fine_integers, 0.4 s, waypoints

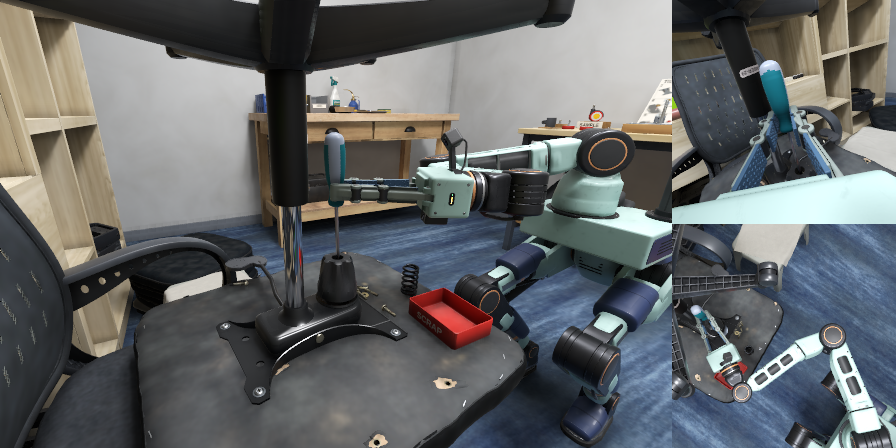R 702 -33 773, 89 -46 1, -46 -89 1, 21. Base. Camera 942 390 886, -45 -83 -33, -88 47 0
70198,-3282,77296,19387,-4599,19612,2130,0,0,0

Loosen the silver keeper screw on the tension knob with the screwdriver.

70344,-3338,77039,19923,-3924,19998,0,-21,6,1
